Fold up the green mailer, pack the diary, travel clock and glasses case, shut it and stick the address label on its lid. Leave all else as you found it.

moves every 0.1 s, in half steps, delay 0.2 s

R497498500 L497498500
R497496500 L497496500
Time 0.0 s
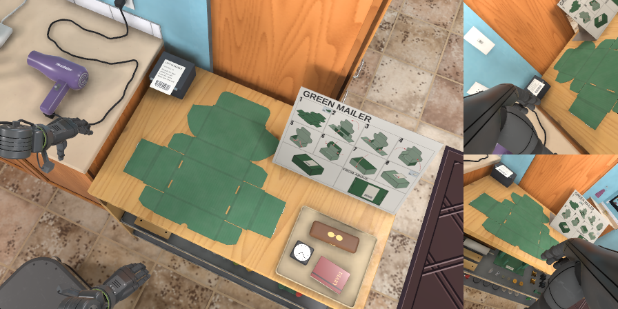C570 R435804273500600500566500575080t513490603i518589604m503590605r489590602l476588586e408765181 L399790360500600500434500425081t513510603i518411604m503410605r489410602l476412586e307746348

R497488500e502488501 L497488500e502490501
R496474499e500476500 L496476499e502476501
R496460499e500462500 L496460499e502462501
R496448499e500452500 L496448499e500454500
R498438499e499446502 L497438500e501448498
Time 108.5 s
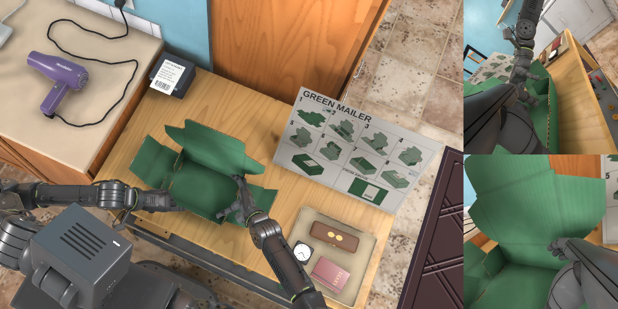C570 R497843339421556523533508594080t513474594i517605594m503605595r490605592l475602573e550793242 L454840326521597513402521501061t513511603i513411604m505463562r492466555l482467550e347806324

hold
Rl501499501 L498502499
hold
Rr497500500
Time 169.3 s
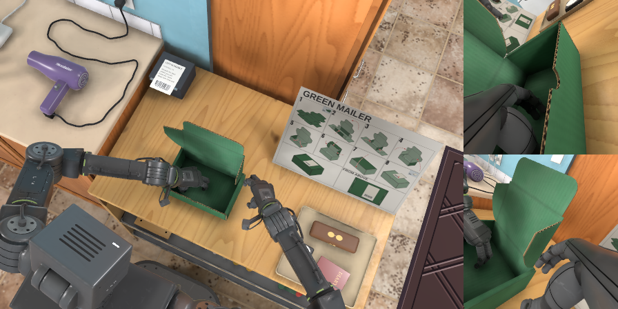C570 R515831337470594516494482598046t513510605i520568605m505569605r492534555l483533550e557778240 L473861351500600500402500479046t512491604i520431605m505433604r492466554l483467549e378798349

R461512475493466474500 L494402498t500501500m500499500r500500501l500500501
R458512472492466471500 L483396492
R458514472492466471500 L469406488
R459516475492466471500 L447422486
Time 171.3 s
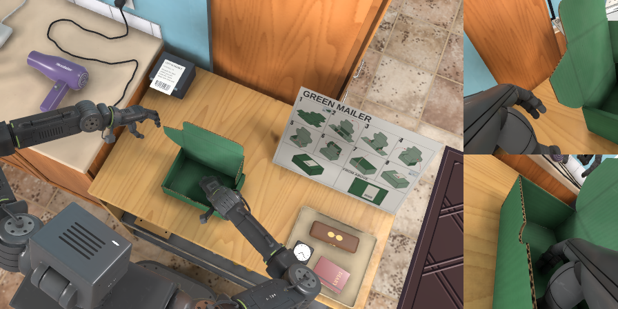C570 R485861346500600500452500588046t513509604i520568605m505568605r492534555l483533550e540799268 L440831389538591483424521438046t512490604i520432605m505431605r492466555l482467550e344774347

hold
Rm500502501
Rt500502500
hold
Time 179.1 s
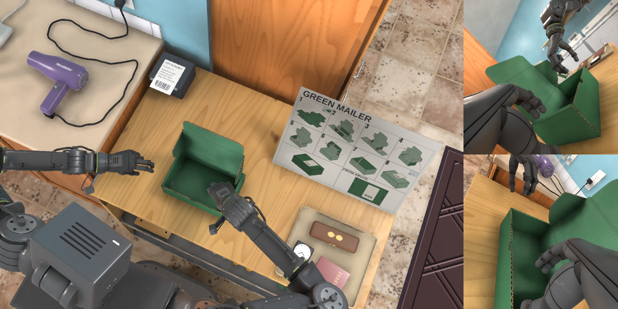C570 R493837333500600500453500588046t513510604i520569606m505569606r492534555l483533550e552787256 L436840358557582505418557493047t512490605i520432605m506431606r492466555l482467550e336773339

R500438497e500444503 L498438499e498444499
R500440497e502444501 L500440497e500444500
R501450498e499448502 L500450497e503450502
R501468498e497462500 L500468497e506466502
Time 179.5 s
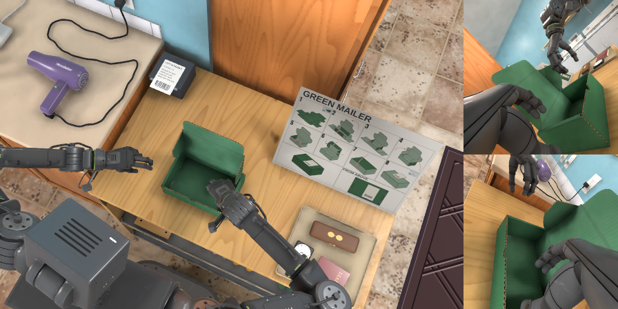C570 R492829333500600500453500588046t513510604i520569606m505569606r492534555l483533550e553779256 L436833358557582505418557493047t512490605i520432605m506431606r492466555l482467550e335766339

hold
R500496497
L501498498
hold
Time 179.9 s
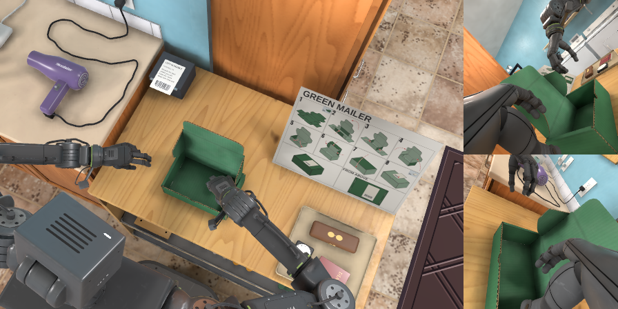C570 R493822333500600500453500588046t513510604i520569606m505569606r492534555l483533550e553772256 L436826358557582505418557493047t512490605i520432605m506431606r492466555l482467550e335759339

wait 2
R515532474500516500500t500496501i500504500m500504500
R534566448500532500500t500491501i500509500m500509500
R556582429500542500500t500486500i500514500m500514500
R572572425501544498500t500485499i500513500m500516500
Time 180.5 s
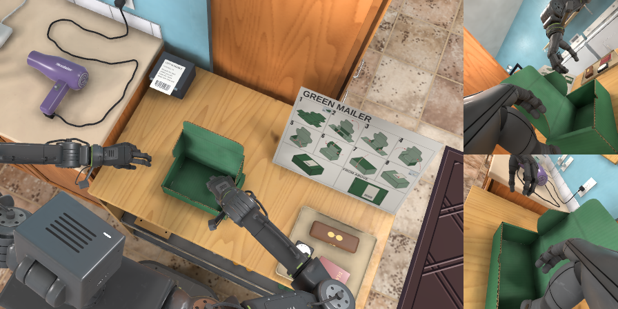C570 R493823333500600500454500589048t512509604i520570606m505570606r492534555l483533550e553772255 L436826358557582505418557493047t512490605i520432605m506431606r492466555l482467550e335759339

R591546430501544498500
R607524432498544499500i500505499
R619508436498542499500
R624502437498542499500t500499500
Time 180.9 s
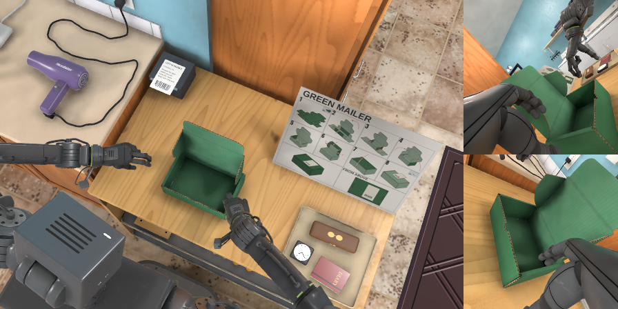C570 R504836321500600500478500598080t512492604i520586605m505587606r492534555l483533550e553773240 L436826358557582505418557493047t512490605i520432605m506431606r492466555l482467550e335759339

R624502437500542500500
R624500437500542500500
R622500439501542498500
R622500439500542497500
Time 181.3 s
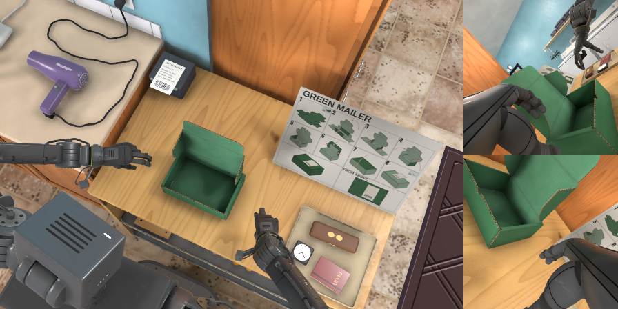C570 R524837310500600499503501600080t512490603i520588605m505589606r492534555l483533550e556761226 L436826358557582505418557493047t512490605i520432605m506431606r492466555l482467550e335759339

R621502437498542499500
R624504437498542499500
R619516436500540500500
R615532435500538500500
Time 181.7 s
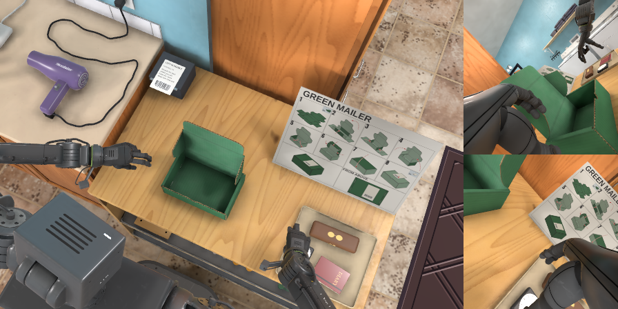C570 R545837300500600500527500596080t512490604i520588605m505589606r492534555l483533550e557749219 L436826358557582505418557493047t512490605i520432605m506431606r492466555l482467550e335759339

R611546434498534499500
R601550437498530499500
R570536456500520497500
R535520475
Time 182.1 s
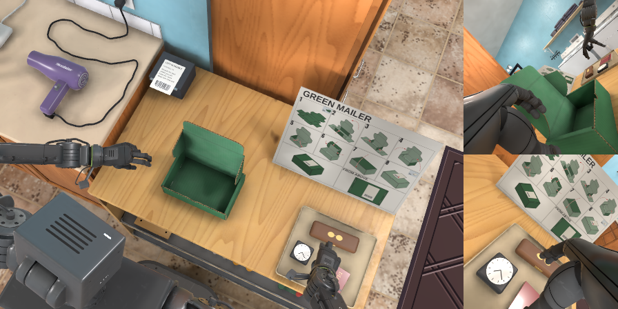C570 R565842289499600500548501588080t512490604i520588605m505589606r492534555l483533550e556743217 L436826358557582505418557493047t512490605i520432605m506431606r492466555l482467550e335759339

hold
hold
hold
hold
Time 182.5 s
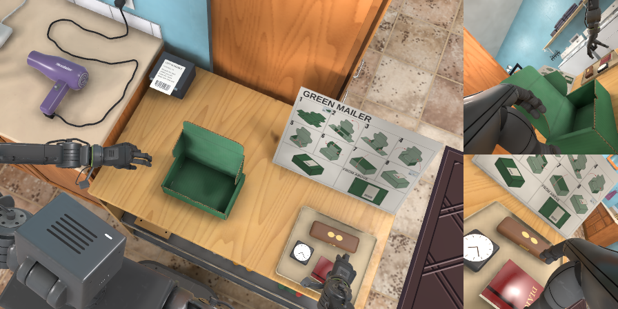C570 R575846283500600500556500583080t512490604i520588605m505589606r492534555l483533550e556744217 L436826358557582505418557493047t512490605i520432605m506431606r492466555l482467550e335759339

hold
hold
R497498500
hold
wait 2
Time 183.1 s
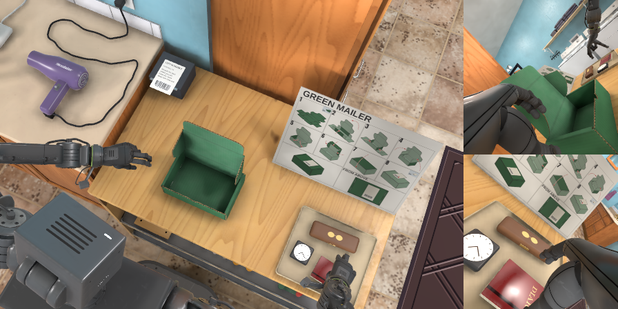C570 R574846283500600500556500583080t512490604i520588605m505589606r492534555l483533550e556745217 L436826358557582505418557493047t512490605i520432605m506431606r492466555l482467550e335759339

R499528502
R501554506
R502566504
R500556503
R498546499
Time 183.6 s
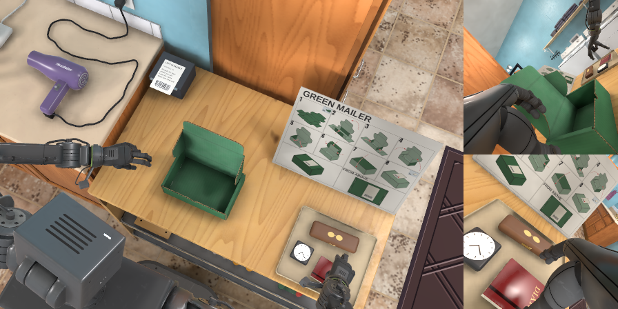C570 R574850284500600500556500583080t512490604i520588605m505589606r492534555l483533550e556748218 L436826358557582505418557493047t512490605i520432605m506431606r492466555l482467550e335759339

R497538498e497532513
R497526498
hold
hold
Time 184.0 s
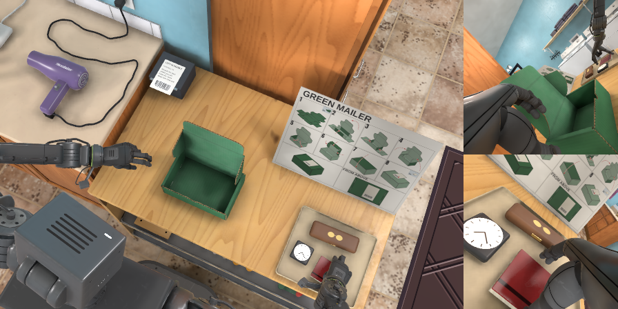C570 R575859284500600500555500583080t512490604i520588605m505589606r492534555l483533550e555756219 L436826358557582505418557493047t512490605i520432605m506431606r492466555l482467550e335759339

R498500499
hold
hold
Rt500506501i500495501m500495500
Rt500512501i500489501m500490500
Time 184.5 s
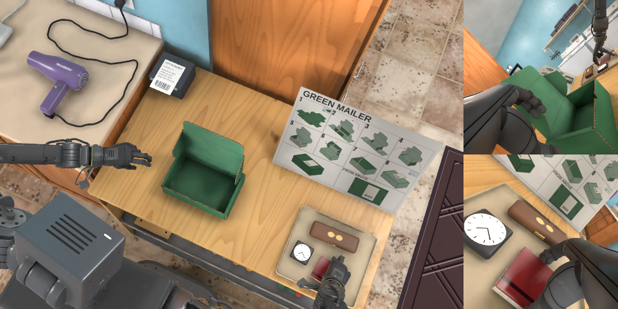C570 R575861284501600500556500583080t512490604i520588605m505589606r492534555l483533550e555757220 L436826358557582505418557493047t512490605i520432605m506431606r492466555l482467550e335760339

Rt500512501i500488500m500489500
Ri500490499m500488500
Rt501493499i500502500m500488500
Rt501510502i499493501m500494500r500500499l500500499
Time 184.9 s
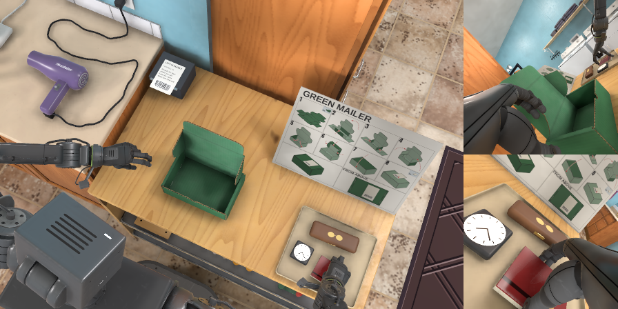C570 R575861284501600500556500583068t512499606i520579605m505581605r492534555l483533550e555757220 L436826358557582505418557493047t512490605i520432605m506431606r492466555l482467550e335760339

Rt501532501i499485501m500490499r500500497l500500498
Rt502549496i498478499m500485498
Rt502545496l500500498
Rt502543494i498477498m500481497r500500498l501500498
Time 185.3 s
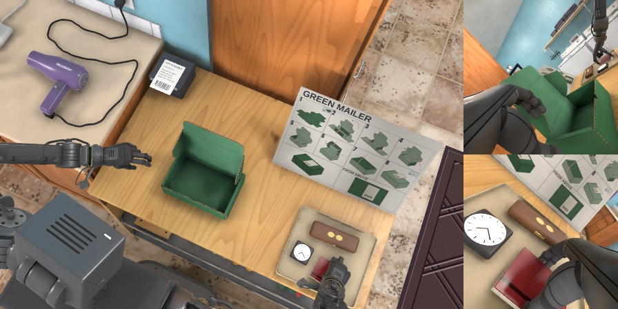C570 R574861284501600500556500583065t512499606i520577606m505577605r492534554l482533548e555757220 L436826358557582505418557493047t512490605i520432605m506431606r492466555l482467550e335760339

Rt502541495r500500498
Rm500480497r500500498l500500498
hold
Rr499500498l500500498
hold
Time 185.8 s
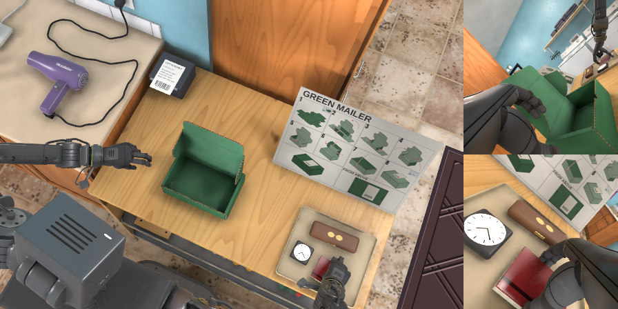C570 R575861284500600500556500583064t512501606i520577606m505577605r492534550l482533545e555757220 L436826358557582505418557493047t512490605i520432605m506431606r492466555l482467550e335760339

Rr500500498l500501499
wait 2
R498472499
R498444499r500501499l500501499
R492416501
R479406504
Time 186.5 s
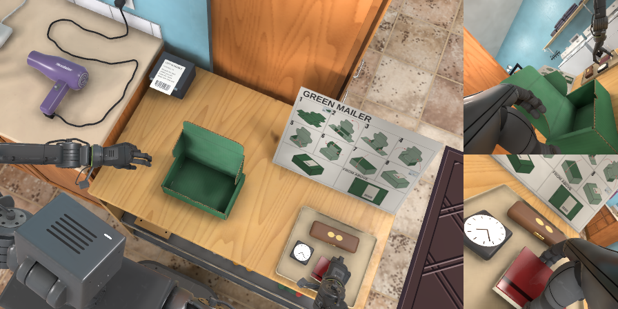C570 R574859284500600500556500583064t512501606i520577606m505577605r492534548l482534544e555757220 L436826358557582505418557493047t512490605i520432605m506431606r492466555l482467550e335760339

R459404511
R437410519500498500500r499501499
R410436533500494500500
R392464547499490502500
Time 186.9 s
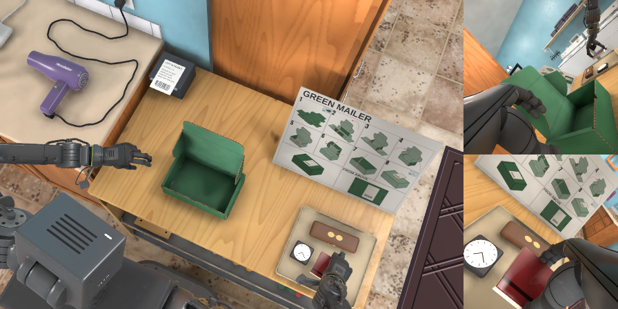C570 R571844285501600500556500583064t512501606i520577606m505578605r492535547l482535543e556745217 L436826358557582505418557493047t512490605i520432605m506431606r492466555l482467550e335760339

R380486555500488503500
R377492558500488503500
R376492560502488501500
R376492560500488500500
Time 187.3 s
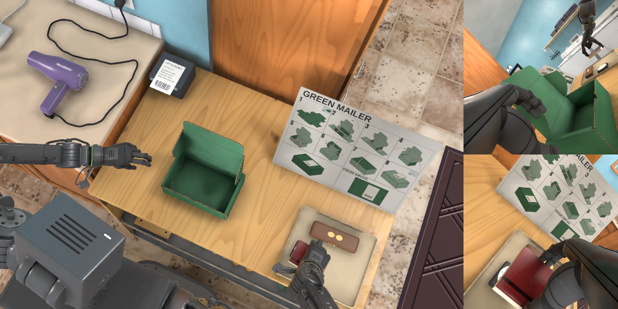C570 R553837294500600499551500586064t512501606i520577606m505578605r491536547l482535543e557744217 L436826358557582505418557493047t512490605i520432605m506431606r492466555l482467550e335760339

R376492560500488500500
R376494560502488501500
R377494558502488501500e478598564
R378494561502490501500e470600573
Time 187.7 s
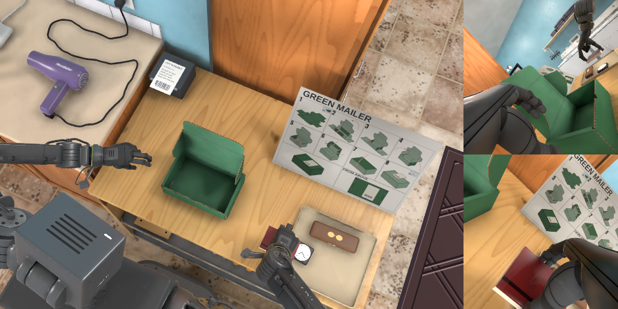C570 R532836304500600499546501589064t512501606i520577606m505578605r491536547l482535543e556758223 L436826358557582505418557493047t512490605i520432605m506431606r492466555l482467550e335760339

R379496565500490500500e461600584
R381500569500492500500e450602593
R383502571500494500500e439596597
R386502570502494501500e445570612
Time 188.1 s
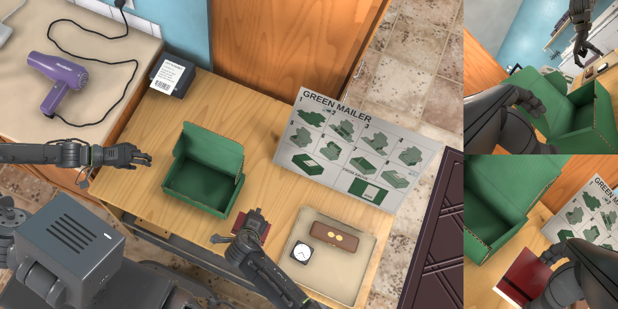C570 R512836315500600499540500592064t512501606i520577606m505578605r491536547l482535543e551775234 L436826358557582505418557493047t512490605i520432605m506431606r492466555l482467550e335759339

R405502568e476506644
R432504566500500500500e500456661
R458504566e501436651
R471506582500506500500e480456625
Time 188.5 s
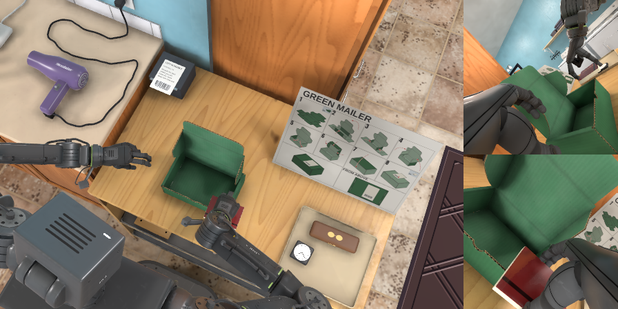C570 R494837328500600500537500593064t512501606i520577606m505578605r491536547l482535543e543787253 L436826358557582505418557493047t512490605i520432605m506431606r492466555l482467550e335759339

R476508601500510500500e459482603
R487526594500510500500
R497548572
R505568539
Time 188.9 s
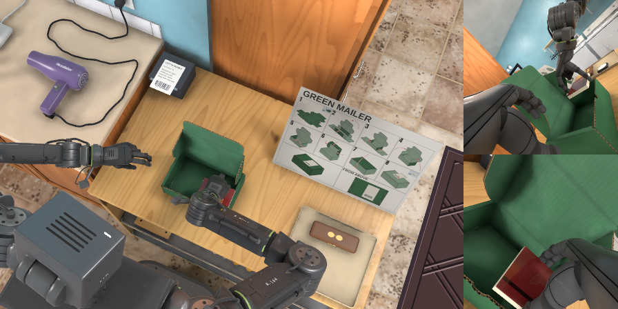C570 R488839342500600499541500591064t512501606i520577606m505578605r491536547l482535543e541779276 L436826358557582505418557493047t512490605i520432605m506431606r492466555l482467550e335759339

R506578515
R504578501
R502576494e478526495
R502562494
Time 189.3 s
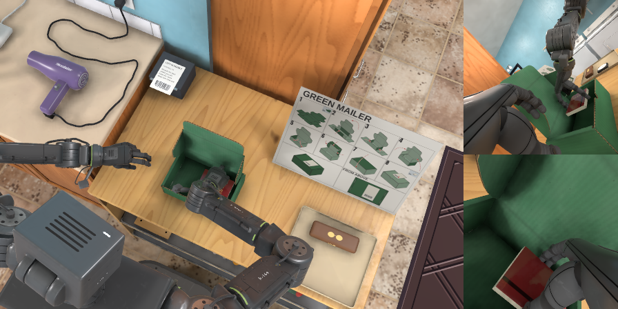C570 R489850350500600499543501590064t512501606i520577606m505578605r491536547l482535543e535783282 L436826358557582505418557493047t512490605i520432605m506431606r492466555l482467550e335759339

R501548496502500501500
R501528498
hold
R501504496
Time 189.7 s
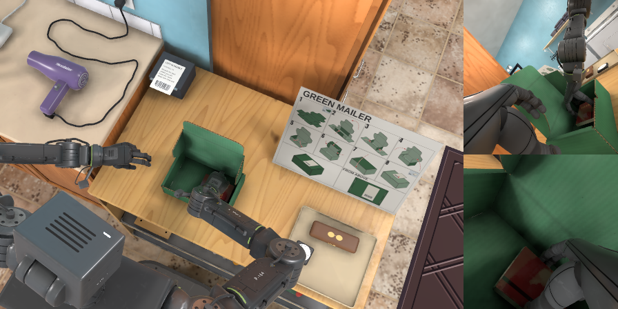C570 R489860350500600499543500590064t512501606i520577606m505578605r491536547l482535543e531787281 L436826358557582505418557493047t512490605i520432605m506431606r492466555l482467550e335759339

hold
hold
hold
hold
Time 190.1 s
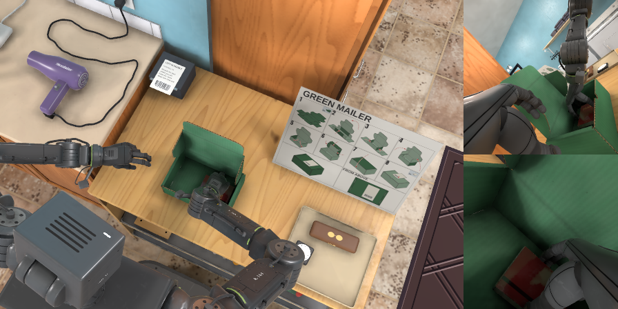C570 R489861350500600500543500590064t512501606i520577606m506578605r491536547l482535543e531788281 L436826358557582505418557493047t512490605i520432605m506431606r492466555l482467550e335759339

hold
R502500497
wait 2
Rt501525500i500486500m499488499
Rt500504500i500498500m500498500
Rt500499500i500501500m500501500
Rt500499500i499502500m500502500
Ri499502500m500502500
Rt500499500i500502500m500503500
